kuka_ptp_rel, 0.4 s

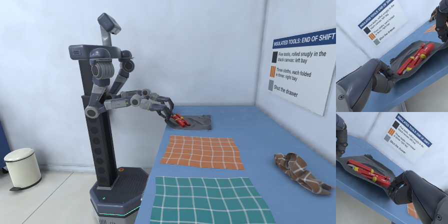R joints 28 -26 -37 119 -10 -34 -4, 431 -101 885, 44 7 -89, 89 7 45, 0, tips 15 46 122, 22 56 125, 4 56 124, -13 52 121, -28 55 110. L joints 33 -28 -39 119 -8 -33 -8, 432 103 880, 44 -7 -89, -89 6 -45, 0, tips 16 -45 122, 22 -56 126, 5 -53 124, -13 -50 121, -27 -52 109. Torso joints 602. Base. Camera 587 -1226 1282, -12 95 -30, 99 12 -4

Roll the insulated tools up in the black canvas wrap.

R: PTP_REL {A1 1.63, A2 3.13, A3 -2.66, A4 1.35, A5 -0.78, A6 -6.10, A7 1.66}
R: GRIP(0.2)
R: SET_little({little_x -0.1, little_y -1.0, little_z 0.0})
L: PTP_REL {A1 2.48, A2 3.12, A3 -3.56, A4 1.05, A5 -1.28, A6 -6.00, A7 2.31}
